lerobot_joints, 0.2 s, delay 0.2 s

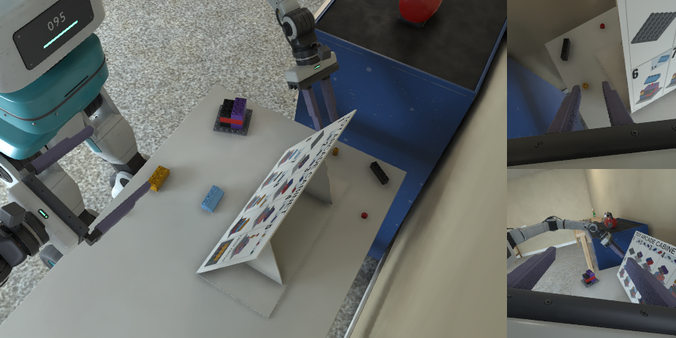R joints 32 49 -2 97 -49 81 -32, 456 -198 1127, 11 99 -7, 92 -13 -36, 128. L joints 94 50 -108 77 -86 41 4, 672 301 869, 53 -22 -82, -39 -92 0, 40. Torso joints 320. Base. Camera 893 -520 1824, -26 51 -82, 86 50 4
{"right_j1.pos": 32.4, "right_j2.pos": 48.8, "right_j3.pos": -2.0, "right_j4.pos": 97.1, "right_j5.pos": -48.5, "right_j6.pos": 80.7, "right_j7.pos": -31.8, "right_grip.pos": 100, "left_j1.pos": 93.7, "left_j2.pos": 50.0, "left_j3.pos": -107.9, "left_j4.pos": 76.6, "left_j5.pos": -86.2, "left_j6.pos": 41.1, "left_j7.pos": 4.1, "left_grip.pos": 31, "t1.pos": 320.1, "forward.pos": 0.0, "left.pos": 0.0, "turn_left.pos": 0.0}

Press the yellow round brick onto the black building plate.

{"right_j1.pos": 32.3, "right_j2.pos": 48.8, "right_j3.pos": -1.9, "right_j4.pos": 97.1, "right_j5.pos": -48.4, "right_j6.pos": 80.7, "right_j7.pos": -31.8, "right_grip.pos": 100, "left_j1.pos": 82.0, "left_j2.pos": 40.6, "left_j3.pos": -99.8, "left_j4.pos": 53.9, "left_j5.pos": -71.5, "left_j6.pos": 41.5, "left_j7.pos": -25.0, "left_grip.pos": 31, "t1.pos": 320.1, "forward.pos": 0.0, "left.pos": 0.0, "turn_left.pos": 0.0}
